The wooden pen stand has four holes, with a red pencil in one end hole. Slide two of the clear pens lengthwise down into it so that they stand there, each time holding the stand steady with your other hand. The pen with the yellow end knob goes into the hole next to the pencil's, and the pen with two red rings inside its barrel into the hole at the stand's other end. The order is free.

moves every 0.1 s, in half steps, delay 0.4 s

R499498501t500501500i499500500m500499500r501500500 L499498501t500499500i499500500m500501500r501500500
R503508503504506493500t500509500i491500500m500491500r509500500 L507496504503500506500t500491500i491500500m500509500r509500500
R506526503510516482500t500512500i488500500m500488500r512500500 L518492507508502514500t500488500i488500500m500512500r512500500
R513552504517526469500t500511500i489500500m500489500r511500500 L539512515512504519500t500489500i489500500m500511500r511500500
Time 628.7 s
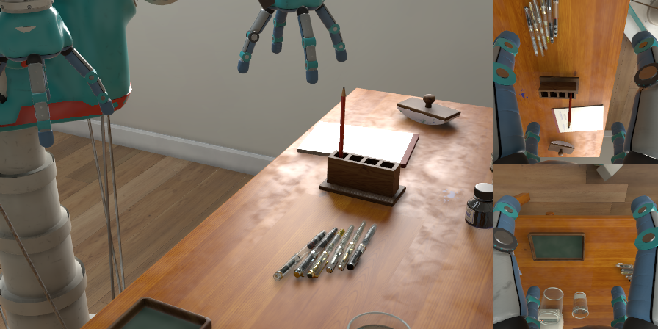C526 R439574434500600501596500528126t500427623i572500623m500572623r428500623e368530431 L516571478500600499404500472126t500573623i573500623m500427623r427500623e539531545

R520580506526534461500t500508499i490500499m500490499r510500499 L562548523512504519500t500492500i489500500m500511500r511500500
R527598510533538457500t500506500i490500500m500490500r510500500 L579572532511502517500t500494500i489500500m500511500r511500500
R528606512540540455500t500505500i489500500m500489500r511500500 L584580535511502517500t500495500i489500500m500511500r511500500
R527604510542538457500t500506500i488500500m500488500r512500500e443626499 L587582535510502516500t500495500i489500500m500511500r511500500
R527600507543534461500t500507500i489500500m500489500r511500500 L589586534510502516500t500494500i489500500m500511500r511500500
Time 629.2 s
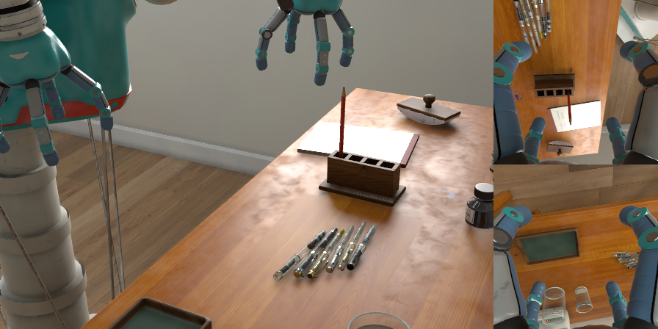C526 R441582435517598509598482513107t500440623i560500624m500560624r440500624e363536427 L522574480490599506404492474108t500561623i561500623m500439623r439500623e539530547

R521582507536526468500t500508500i490500500m500490500r510500500 L589586536511504517500t500492500i490500500m500510500r510500500
R515564507527518476500t500508500i495500500m500495500r505500500 L587586535511504517500t500492500i495500500m500504500r505500500
R508536503517512486500t500508500i496500500m500496500r504500500 L583580534510502516500t500491500i496500500m500504500r504500500
R504514501t500508500 L577574531508502514500t500492500
R500500500t500502500i491500499m500491499r509500499 L555562528510504516500t500498500i491500499m500509499r509500499
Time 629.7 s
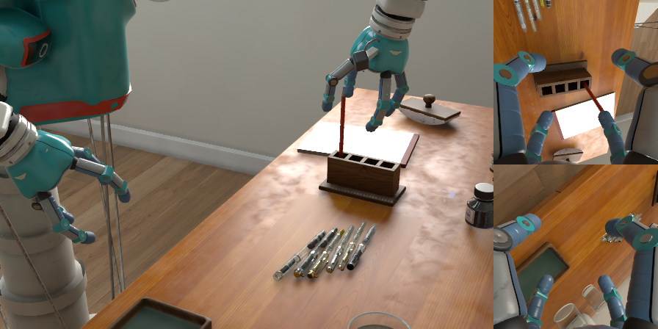C526 R449610438557577529581451468082t500449623i545500623m500545623r455500623e348568425 L544596489474595516406479474083t500552624i545500624m500455624r455500624e539533550

Rt500511498i479500495m500479495r521500495 L524548519512504519500t500489497i478500494m500522494r522500494
Rt500504499i495500499m500495499r505500499 L503528511510502516500t500495499i494500499m500506499r506500499
Rt500501500i506500501m500506501r494500501 L497510503t500499500i506500501m500494501r494500501
Ri512500502 L499500501
hold
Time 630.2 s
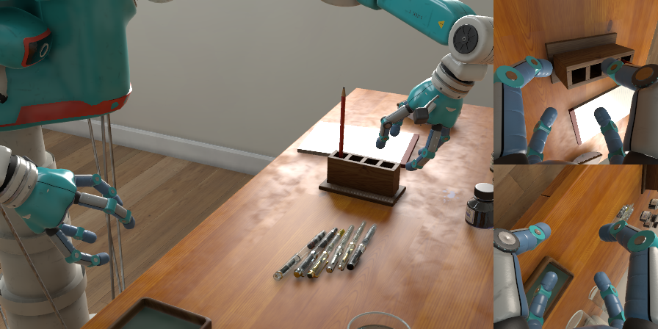C526 R451617439566568532574448457067t500459623i539500623m500539623r461500623e345581429 L562615497461589525409467474067t500542624i539500623m500461623r461500623e542553541

hold
hold
hold
R500494503 L500494503
hold
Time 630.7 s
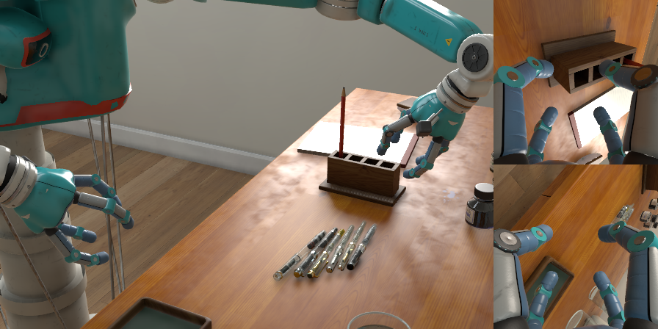C526 R451617439566568532574448458063t500461623i538500623m500538623r462500623e345581429 L563619498455585529411462474063t500539623i538500623m500462623r462500623e541558537

R500496503
hold
hold
L489512503500502500500
L479526507
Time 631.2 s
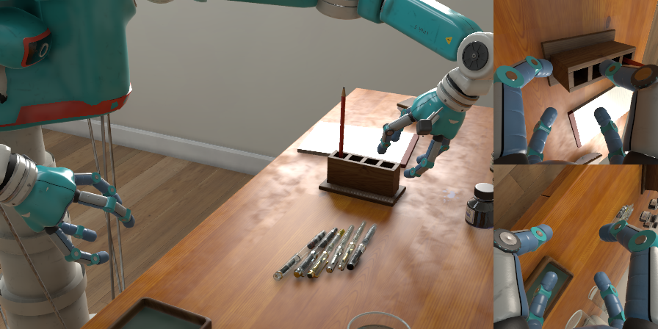C526 R451616439566569532574448458065t500461623i539500623m500539623r461500623e345580429 L563619498455585529411462474065t500539623i539500623m500461623r461500623e541558538

L476532510
L480530511
L483530511
L486526511
L490514507
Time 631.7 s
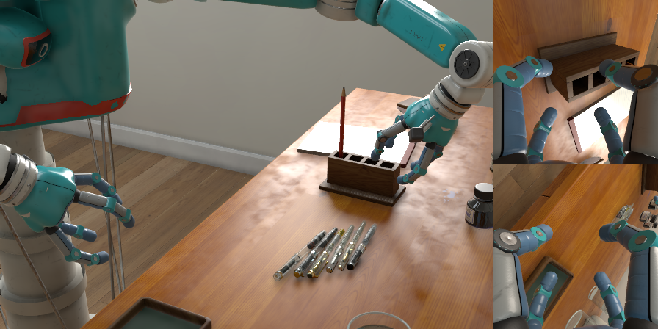C526 R451616439566569532574448458065t500461623i539500623m500539623r461500623e345580429 L560623499456585530411462474065t500539623i539500623m500461623r461500623e541559539

hold
hold
hold
Lt500496500i496500500m500504500r505500500
Lt500488500i488500500m500512500r512500500
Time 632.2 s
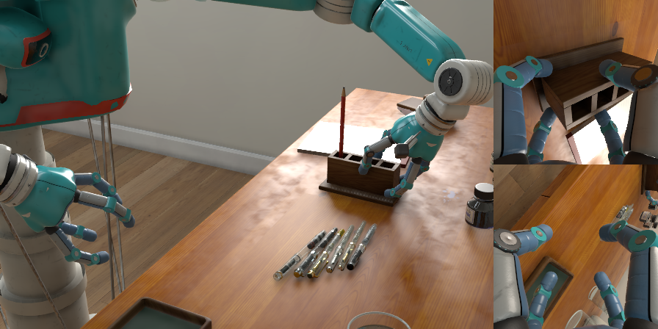C526 R451616439566569532574448458065t500461623i539500623m500539623r461500623e345580429 L556629501456585530411462474065t500539623i539500623m500461623r461500623e541560542

Lt500488500i488500500m500512500r512500500
Lt500488500i487500500r513500500
Lt500495498i493500498m500508497r508500497
Lt500484493i479500491m500524490r523500490
Lt500474486i466500480m500537479r536500479
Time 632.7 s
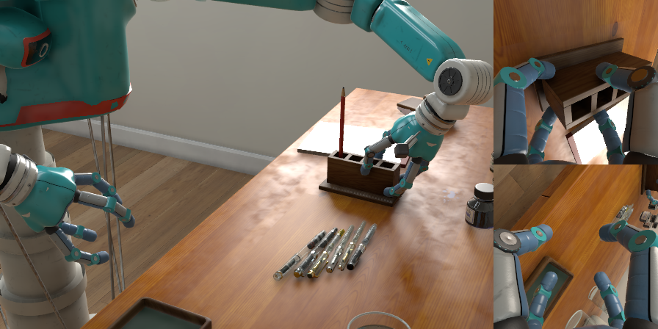C526 R451616439566569532574448458065t500461623i539500623m500539623r461500623e345580429 L556629501456585529411462474054t500533623i533500624m500466624r467500624e541560542

Lt500472485i463500477m500539477r538500477
Lt500473486i464500479m500538479
Lm500537479r537500478
L499494501t500474487
L499472501502500493500
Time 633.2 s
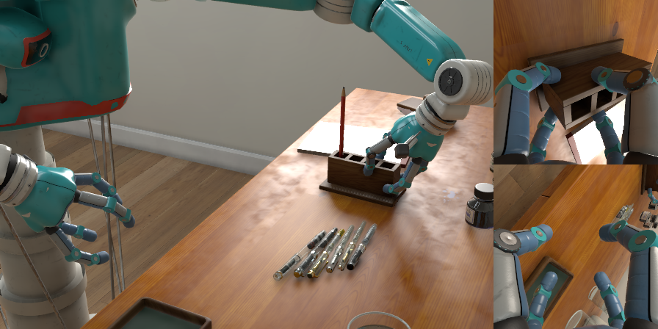C526 R451616439566569532574448458065t500461623i539500623m500539623r461500623e345580429 L556629501456585529411462474047t500530623i529500623m500469623r471500623e541560542

L496452499503500486500
L482446490504492482500
L464454477504482484500
L437472458503472492500
L416490442501462496500
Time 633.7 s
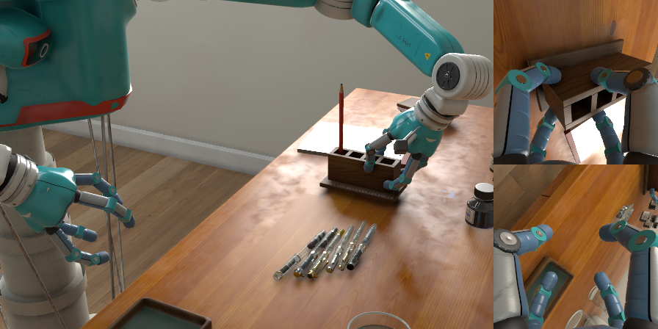C526 R451616439566569532574449458065t500461623i539500623m500539623r461500623e345580429 L556626501459586530410466474046t500529622i529500623m500469622r471500623e541559543

L406498435500454500500
L402498434500452500500
L399498431500450503500
L398498429497450506500
L399498431494450506500
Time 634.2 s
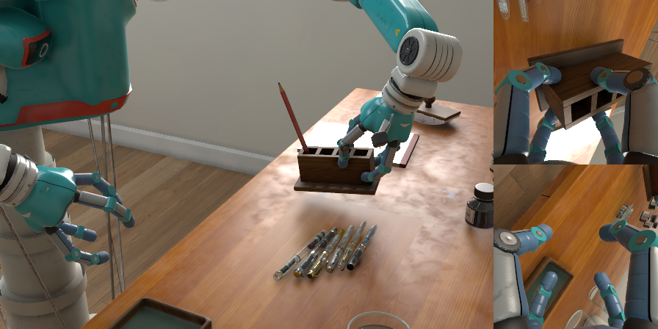C526 R451616439566569532574448458065t500461623i539500623m500539623r461500623e345580429 L541619490461589523416476452046t500529622i529500623m500469622r471500623e541552545

L399498434493452507500
L402498437491452506500
L409500441491456506500
L428506452491464506500
L448518467491474506500
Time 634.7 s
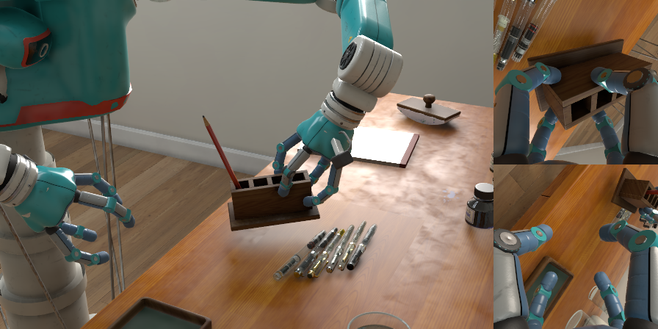C526 R451616439566569532574448458065t500461623i539500623m500539623r461500623e345580429 L514620471453588501446472421046t500529622i529500623m500469622r471500623e541557542

L473530484494484503500
L492538497496492501500
L499530501
L501518501
L501510501
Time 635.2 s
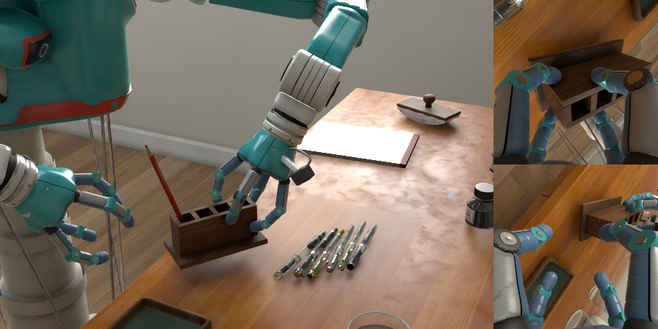C526 R451616439566569532574448458065t500461623i539500623m500539623r461500623e345580429 L494623457452585479475463410046t500529622i529500623m500469622r471500623e540564538

L500508503
hold
hold
hold
L500496500500500500500
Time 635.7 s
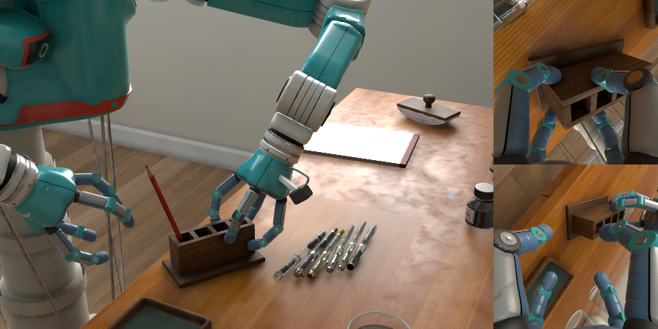C526 R451616439566569532574448458065t500461623i539500623m500539623r461500623e345580429 L494629457452584476477462410046t500529622i529500623m500469622r471500623e539569538

hold
hold
hold
L500498503t500476489i467500482m499534483r534500481
Lt500489496i484500494m499517495r517500494
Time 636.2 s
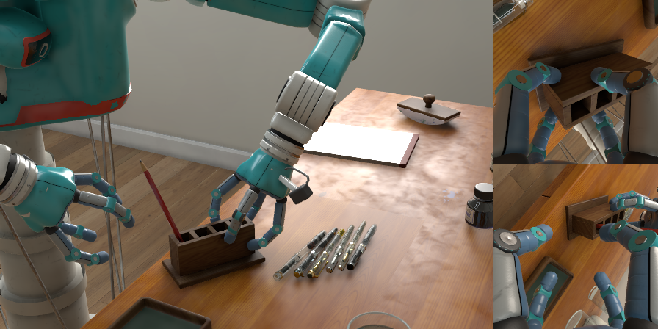C526 R451616439566569532574448458065t500461623i539500623m500539623r461500623e345580429 L494629457452584476477462410046t500529622i529500623m500469622r471500623e539569538

Lt500501500i500500501m500500501r500500501
Lt500502500i502500500m500498500r498500500
Lt500502500i502500500m500497500r497500500
Lt500503499i503500499m500497499r497500499
Lt500507500i509500500m500493500r492500500
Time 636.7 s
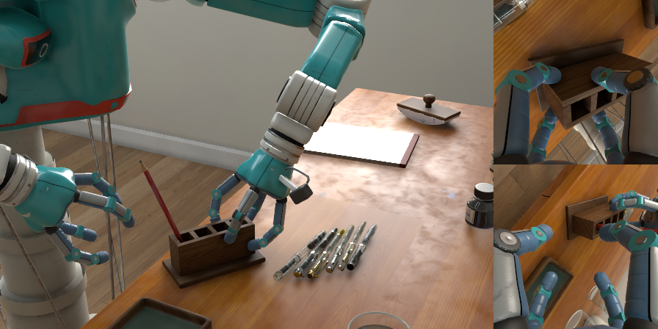C526 R451616439566568532574448458065t500461623i539500623m500539623r461500623e345580429 L494629457452584476477462411048t500530623i529500623m500469623r470500623e539569538

Lt500508501i510500500m500493500r492500500
Lt500505501i507500500m500495500r494500500
Lt500501500i502500500m500499500r498500500
hold
L504490504
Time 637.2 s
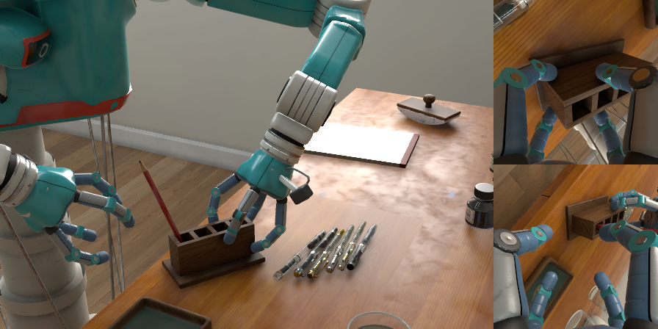C526 R451616439566569532574448458065t500461623i539500623m500539623r461500623e345580429 L494629457452584476477462410057t500535622i534500623m500464623r465500623e539569538

L513478507501500499500
L520464512
L524456513
L521458513
L518466510
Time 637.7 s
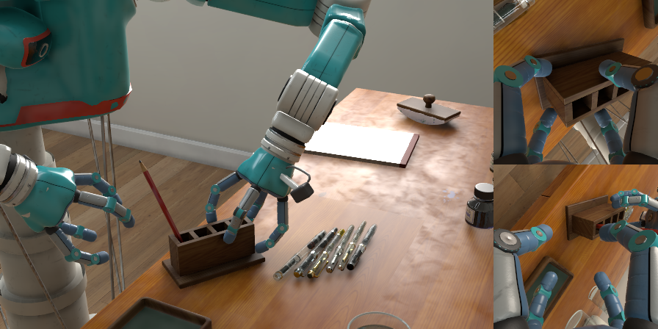C526 R451616439566569532574448458065t500461623i539500623m500539623r461500623e345580429 L495628458452584476477462410065t500539623i540500623m500460623r460500623e540568538

L511478506
hold
L500496503
hold
hold
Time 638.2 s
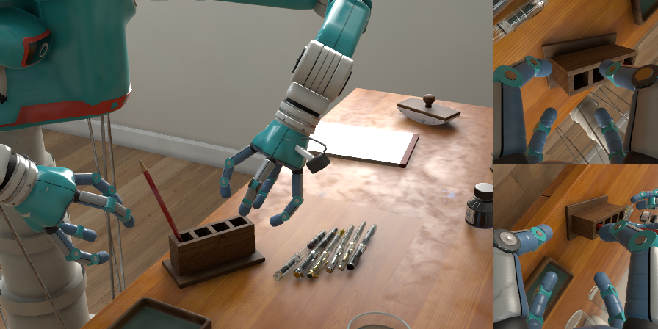C526 R451616439566568532574448458065t500461623i539500623m500539623r461500623e345580429 L500619460453585477477462410065t500539623i540500623m500461623r460500623e541560542

hold
R523492503501498499500t500496500i504500500m500504500r496500500 L513478493499506496500t500495500i494500500m500506500r506500500
R548488509 L526460483497514489500t500488500i488500500m500512500r512500500
R565500518500496500500 L539464474495526477500i488500500m500512500r512500500
R568518521 L544482471493540470500t500488500i488500500m500512500r512500500
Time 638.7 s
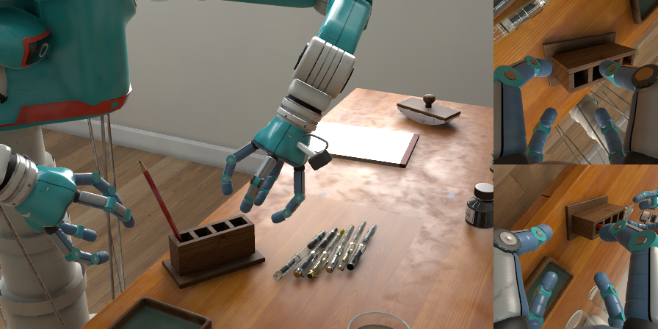C526 R451616439566569532574448458065t500461623i539500623m500539623r461500623e345580429 L501618460452585477477462410065t500539623i540500623m500461623r460500623e541559543

R555528522 L544504471493548465500t500489500i488500500m500512500r512500500
R538528519 L541522474496552462500t500489500i488500500m500512500r512500500
R518516510 L539530474499554462500t500489500i487500500m500512500r513500500
R504504504 L539532474503556463500t500496499i493500498m500506498r507500498
L536530476505554468500t500488494i481500490m500518490r519500490
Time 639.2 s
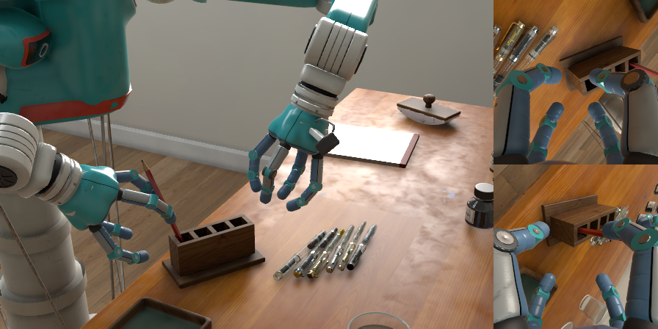C526 R463617441565568534575449459072t500457623i543500623m500542623r458500623e358580433 L508613455462591482455465418042t500527623i528500623m500472623r472500623e541558536

L530528482506548472500t500498499i495500498m500505498r505500498
L520530497506538477500t500489495i485500492m500515492r515500492
L510528507504528484500t500485491i479500485m500521486r521500486
L504516510502514493500t500503502i503500502m500497502r497500502
L501504504500504497500t500504502i503500502m500497502r497500502
